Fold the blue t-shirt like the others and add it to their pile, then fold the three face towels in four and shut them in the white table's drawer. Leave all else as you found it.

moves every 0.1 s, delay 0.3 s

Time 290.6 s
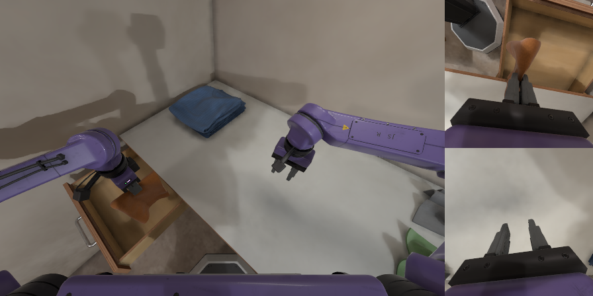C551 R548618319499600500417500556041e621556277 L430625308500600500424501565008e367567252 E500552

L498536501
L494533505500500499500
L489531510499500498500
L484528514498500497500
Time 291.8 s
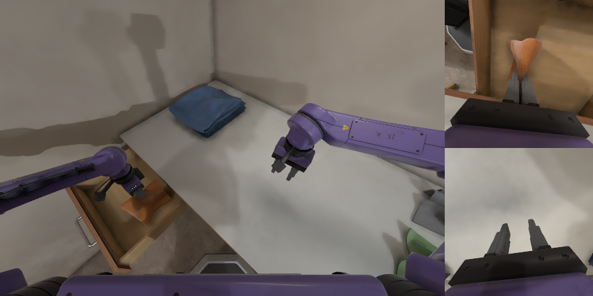C551 R548618319499600500417499556041e621556277 L420655316508599492426511566008e369570258 E500552

L478520519494500493500
L479520519494500493500
L478520519494500492500
L478521519494500492500
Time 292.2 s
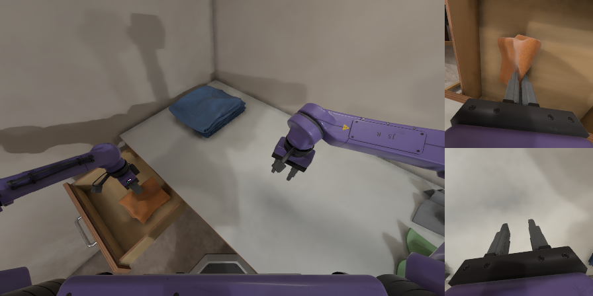C551 R548617319499600500417499556041e621556277 L412661323515598486427521565008e370571263 E500552

L478521520493500492500
L479521520493500492500
L478520520492500491500
L477518520493500491500
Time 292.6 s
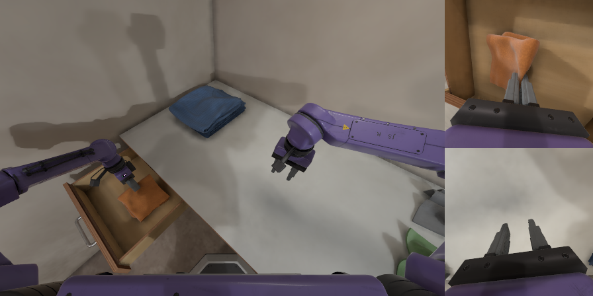C551 R548617319499600500417499556041e621556277 L405668330523595479429531563008e374573271 E500552

L477517520493500492500
L480513518494500493500
L485510514495500495500
L491505509
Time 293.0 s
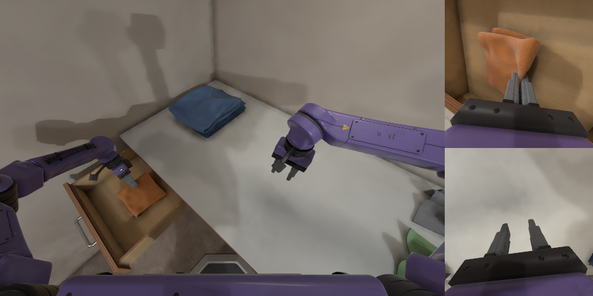C551 R548617319499600500417499556041e621556277 L398675336532590470433544560008e382579282 E500552

hold
hold
L500500499500500499500
L500500499
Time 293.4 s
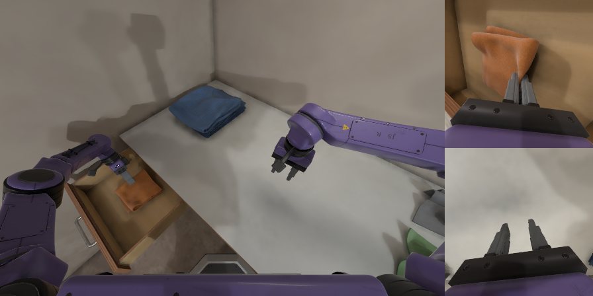C551 R548617319499600500417500556041e621556276 L392679341538586465436552557008e393590291 E500552

hold
hold
L500499499499499500512
L500498500499499500522
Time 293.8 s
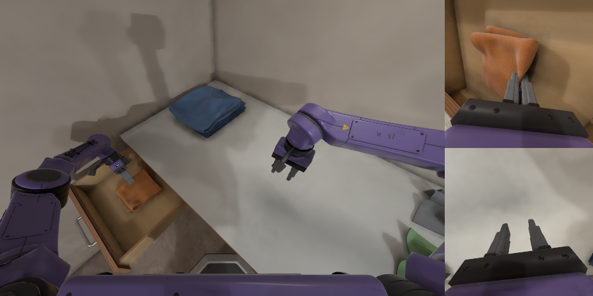C551 R548617319499600500417500556041e621556277 L392679342538586465436552557008e394591291 E500552

L498497502
L495497505
L491497509
L490497509e536526513
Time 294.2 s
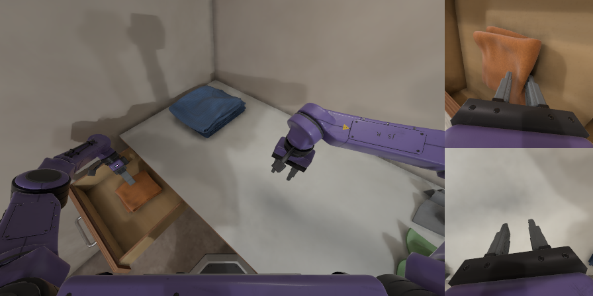C551 R548617319499600500417500556041e621556277 L392679342539585465436552556030e394591291 E500552

L492497506e527519509
Le512508503
hold
hold
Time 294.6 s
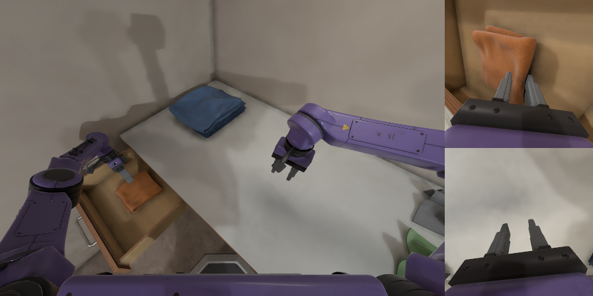C551 R548617319500600500417500556041e621556277 L389678344539585465436552556030e400595294 E500552

hold
hold
L499493501502501502513
L499488498503501503500
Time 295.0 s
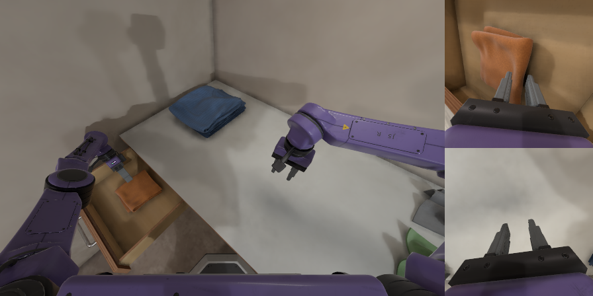C551 R548617319499600500417500556041e621556277 L388677344539585465436552556030e403597295 E500552

L498481494505500505527
L499477488508500508500
L500472486510500511517
L503474482512500512500
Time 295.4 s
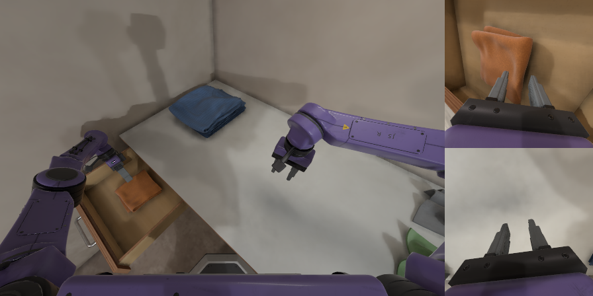C552 R548617319499600500417500556041e620556276 L388675345537586466436550557043e397592293 E500552

L506481480512500513508
L507491477513501513500
L509501476513501513506
L511512473512501513500
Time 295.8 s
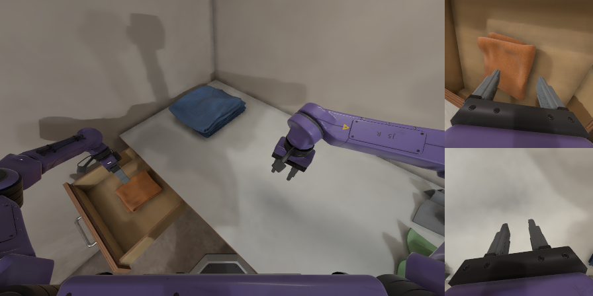C551 R548617319499600500417500556041e621556277 L388667341527593475430537562077e381575282 E500552

L514520472512500513504
L514524475510500511500
L512522480508500509500
L507514488505501505500
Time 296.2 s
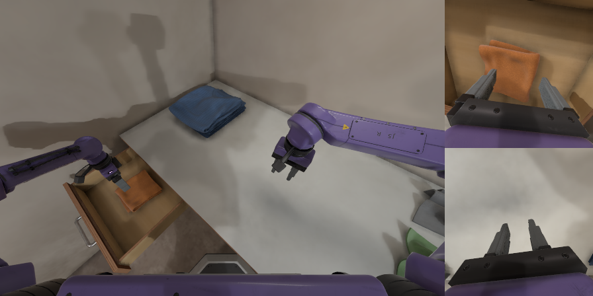C551 R548617319499600500417500556041e621556277 L390666333512599490426516566091e372570267 E500552

hold
L501502498
L500501499500500500500
hold
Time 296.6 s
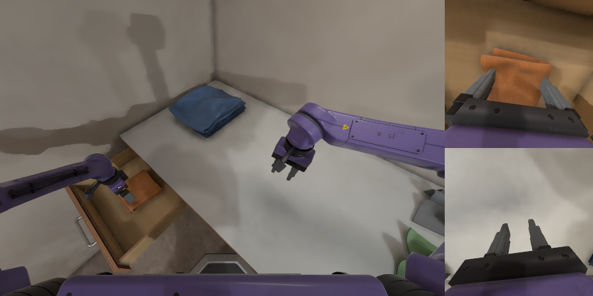C551 R548617319499600500417500556041e621556277 L394674326500600500425501567094e370571261 E500552

L500500500
L498504499
L494512497
L492516495
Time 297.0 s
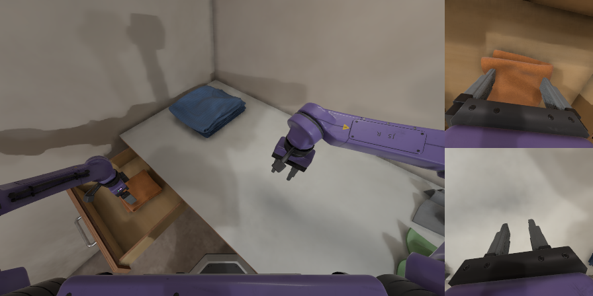C551 R548617319499600500417500556041e621556277 L394674325500600500426500567094e369571261 E500552

L493516495
L496512497
L498507499
L499504499
